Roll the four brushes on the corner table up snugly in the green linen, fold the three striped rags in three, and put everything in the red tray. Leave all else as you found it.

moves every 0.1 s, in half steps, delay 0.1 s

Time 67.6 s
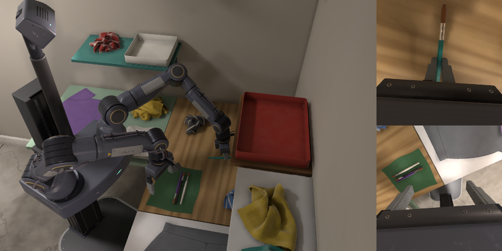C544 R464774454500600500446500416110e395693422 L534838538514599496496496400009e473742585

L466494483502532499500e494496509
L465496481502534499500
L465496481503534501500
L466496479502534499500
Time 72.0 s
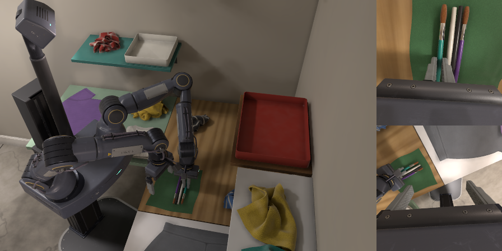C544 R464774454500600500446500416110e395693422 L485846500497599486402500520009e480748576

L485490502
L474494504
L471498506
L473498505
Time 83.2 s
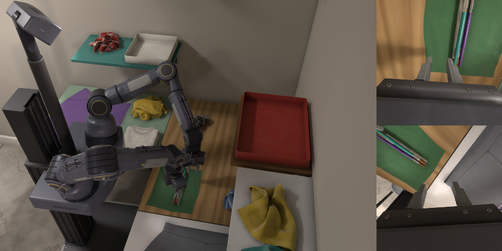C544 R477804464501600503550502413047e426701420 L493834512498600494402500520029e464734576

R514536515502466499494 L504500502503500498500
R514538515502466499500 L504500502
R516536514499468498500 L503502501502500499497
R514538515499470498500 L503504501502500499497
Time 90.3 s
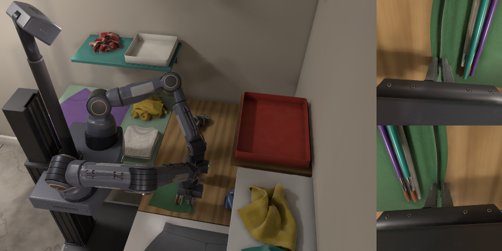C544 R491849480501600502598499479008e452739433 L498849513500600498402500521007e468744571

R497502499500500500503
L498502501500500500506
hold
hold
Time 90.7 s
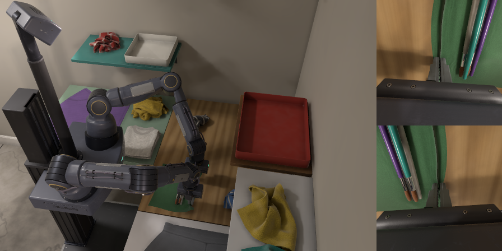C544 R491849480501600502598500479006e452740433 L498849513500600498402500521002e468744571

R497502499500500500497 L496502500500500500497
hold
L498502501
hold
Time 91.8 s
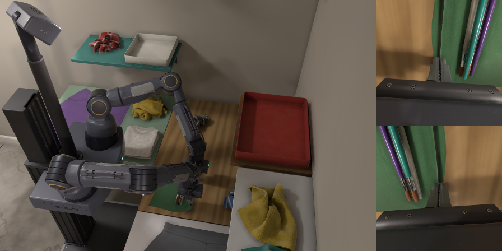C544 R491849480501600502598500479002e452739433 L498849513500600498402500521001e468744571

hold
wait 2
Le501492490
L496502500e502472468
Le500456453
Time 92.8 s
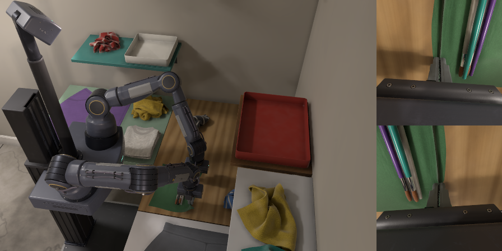C544 R491849480501600502598500479002e452739433 L498849513499600498402500521001e468734560

Le491474447
Le491478447
R496498500 L497500502499500498500e491480459
R493492500500500496500 L494494501498500497500
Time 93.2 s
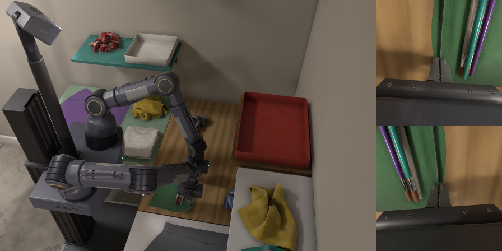C544 R491849480501600502598500479002e452739433 L498849513499600498402500521001e466727549

R491484501500500493500 L492486502498498492500
R491478501499500491500 L490478503498498492500
R491476501499500491500 L488476503498500492500
R489478502500500493500 L489478502498500492500
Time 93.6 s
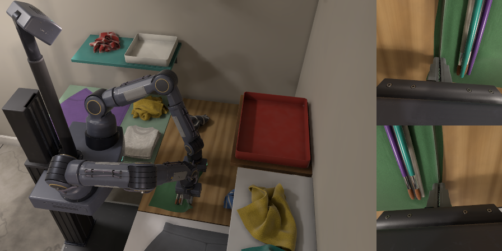C544 R489846480505600502598496479002e451735432 L496847514504600496402504520001e464722546

R489480502499500491500 L488480503497500490500
R486480504497500488500e492472507 L486480504497500488500
R481482504496500486500 L481480504496502486500
R479482504498500485500 L477482505496500486500
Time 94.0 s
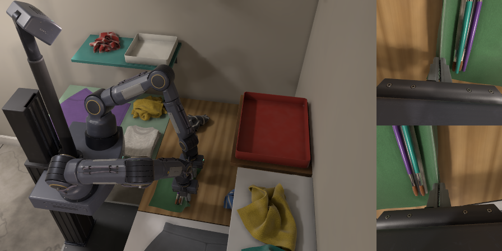C544 R487842480512599501597488479002e449729433 L494842514511599494403512520001e460715545

R476484503497500483500 L477486505498500485500
R476488503495500484500 L477490505498500485500
R477494505495500484500 L477494505497500483500
R479498504496500481500 L477498505496500481500
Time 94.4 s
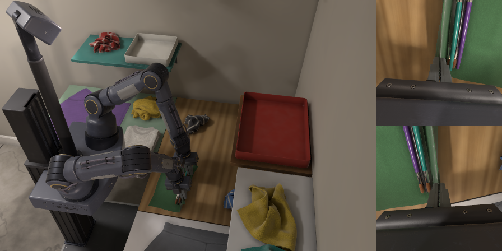C544 R483839481523597499595477480002e447721438 L490839515521597492405523520001e454709536

R480500502495500480500 L479500504498500480500
R480502502495500480500 L481502504498500480500
R481504504496500481500 L484502505496500479500
R483504503496500481500 L484504505496500479500
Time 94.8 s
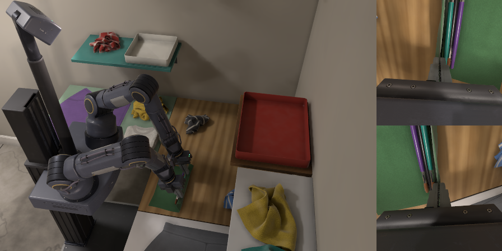C544 R479839482537593495591463481002e446718446 L485839516534593489409536520001e445709514

R483506503496500479500 L483506503496500479500
R483510503495500477500 L483510503495500477500
R484514505495502477500 L486514504495500477500
R489514505495500477500 L487514506495500477500
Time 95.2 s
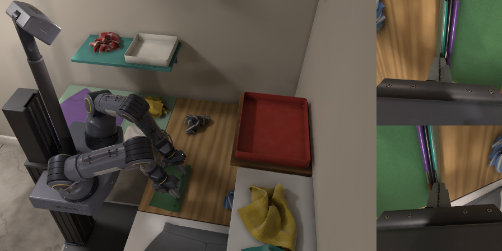C544 R475841482550586493584449483002e449722448 L482841516549586486416551518001e437719496

R489512505496500479500 L489514505496500479500
R492510502497500483500 L492510502497500483500
R494508501497500488500 L496508500497500488500
R497506499497500490500 L496506500498500492500
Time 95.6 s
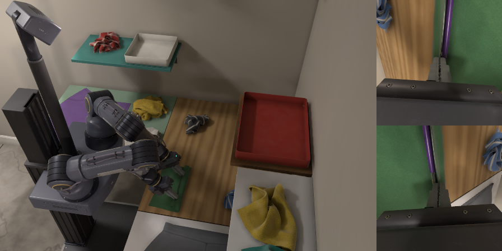C544 R473844483562578491576437484002e452731452 L480844517561578484424563517001e433732486

R497504499498500492500 L497504502499500494500
R498500501 L498502501
L498500501499500498500
hold
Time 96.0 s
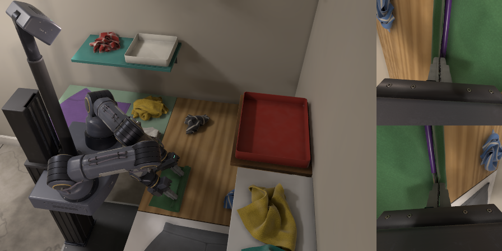C544 R473845483566574490572433485002e453734455 L480845517565574483427567516001e432736484

L498500501
hold
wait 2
L499500503
hold
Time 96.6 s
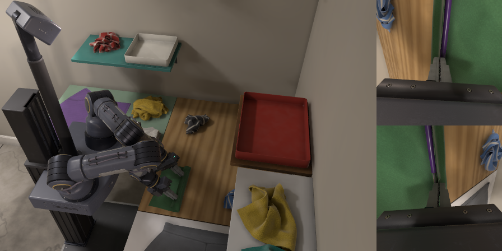C544 R473845483566574490573433485002e453734455 L480845517565574483427567516001e433737484

hold
L498498501
R497498499500500500505
hold
R497498499500500500507
hold
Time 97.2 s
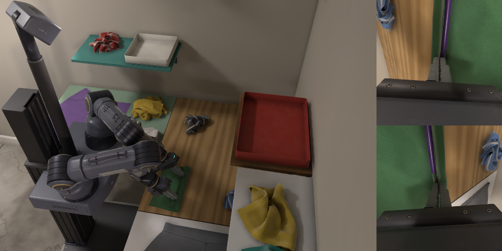C544 R473845483566574490573433485008e453734454 L480845517565574483427567516001e433737484

R498496501500500500504
hold
R497496502500500500504
R492494502
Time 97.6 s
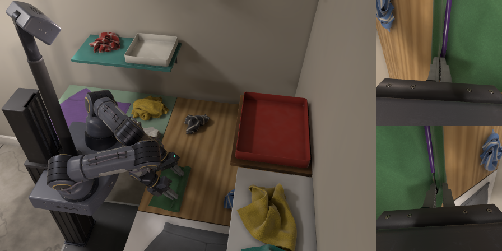C544 R473844483566574490573433485016e453733454 L480845517565574483427567516001e433737484

R489492502501500502505
R486490504499500503500
R483488503499500503504
R484486505501500502500
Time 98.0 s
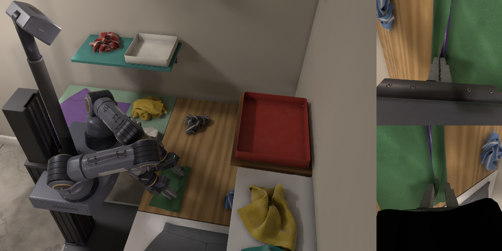C544 R471843484565575490574434485025e452732454 L480845517565574483427567516001e433737484

R488486503500500504507
R496486500502500515500
R502484499505500527506
R508482498506502534500
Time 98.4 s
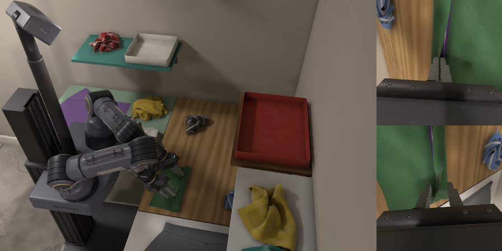C544 R469840484559580491579441484038e451728453 L480845517565574483427567516001e433737484

R508482498506500534507
R509484499508500533500
R509486499508500533500
R505490501506500522500
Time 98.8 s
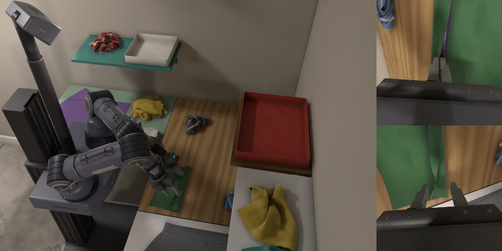C544 R471837483537593495591462481045e446716446 L480845517565574483427567516001e433737484

hold
hold
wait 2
L498498501500500500510
L498498501500500500505
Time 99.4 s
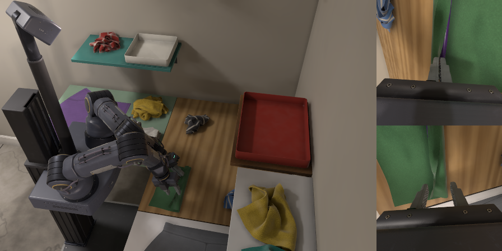C544 R472836483531595497593469480045e444714445 L480845517565574483427567516001e433737484

L498498501500500500507
hold
L497498499
hold
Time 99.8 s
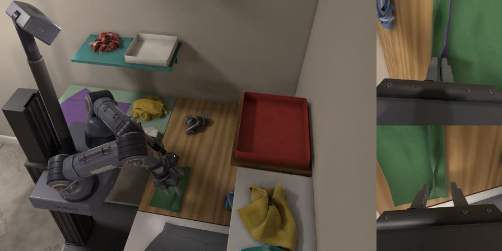C544 R472836483531595497593469480045e444714445 L480845517565574483427567516007e433737484

L498498501500500500504
L497498502
L497496502500500500505
L494496501
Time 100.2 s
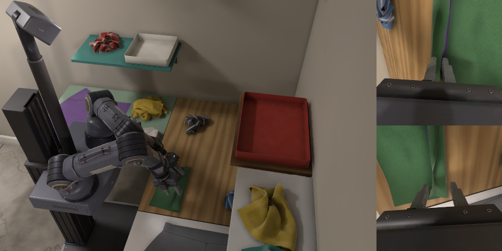C544 R472836483531595497593469480045e444714445 L480845517564574483427567516016e433736484

L489494502499500503504
L484490505
L483488506501498502504
L485486502501500502500
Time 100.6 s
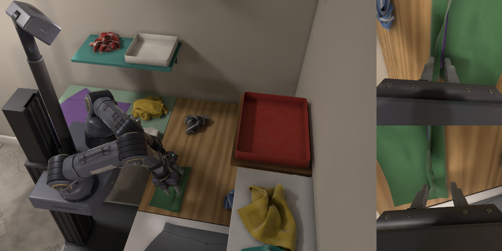C544 R472836483531595497593469480045e444714445 L477843518563575483426566516024e432735485

L488486500500500504507
L496486500502500515500
L502486499505500527507
L507484500508500533500
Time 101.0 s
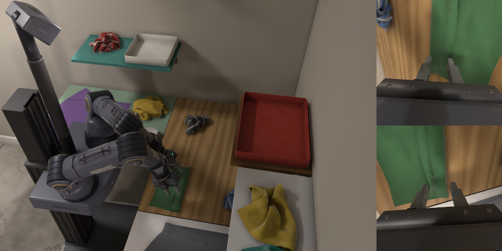C544 R472836483531595497593469480045e444714445 L476841518557581484421559517037e432729487

L509482499507500535506
L510482497506500534500
L512482500507500531500
L508486502505500520500
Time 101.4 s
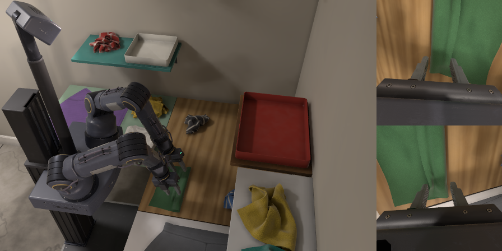C544 R472836483531595497593469480045e444714445 L478837517535593488409537519044e439709506

L504492502502500508500
hold
hold
hold
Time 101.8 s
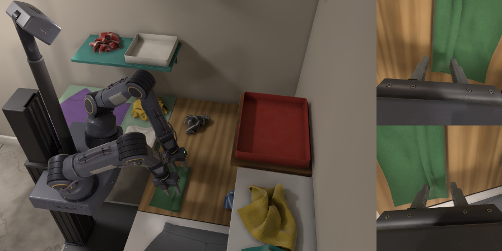C544 R472836483531595497593469480045e444714445 L479836517530595490407531520044e443704518

hold
R503504501501500509500 L501506497503500510500
R509510499501500518503 L504512495506500517503
R514516501504500521500 L511516495505500520500
R513518502504500521500 L511516495505500520500
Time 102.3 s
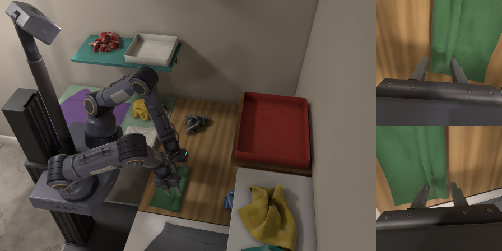C544 R473837483525597497595475480045e445715444 L480837517523597492405524520044e448704526

R510518501504500521500 L509516495505500520500
R505518501504500521500 L507518496505500520500
R503520501502500515500 L502520496505500516500
R500520500502500508500 L499520498502500511500
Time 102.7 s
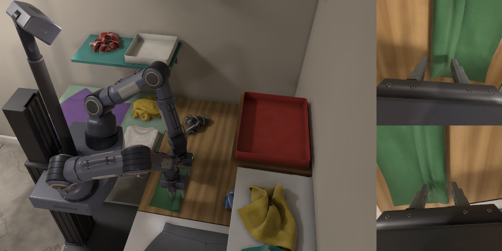C544 R475841484509600500597491479048e448723438 L482841516508600496403509521047e457711543

R498520501503500505500 L497520499501500506500
R500520500501500506500 L498522501500500504500
R499520498501500506500 L497520499500500504500
R499516498500500504500 L500516500500500504500
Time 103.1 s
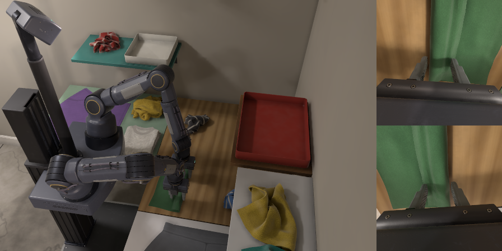C544 R476846484503600501598497479048e450729436 L482846516502600498402503521047e461717545

R497508499 L499508498
R498502501 L498502501501500502500
R498500501500500500500
hold
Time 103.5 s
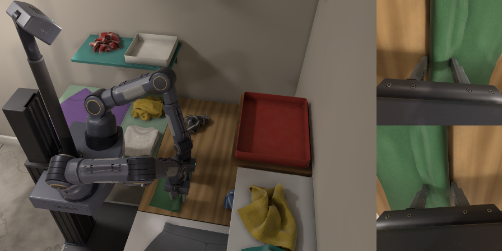C544 R476848484501600502598500479048e451731436 L482848516500600498402500521047e462720546

R499498498500500500497
L497498499500500500497
R498498501
hold
L498500501500500500497
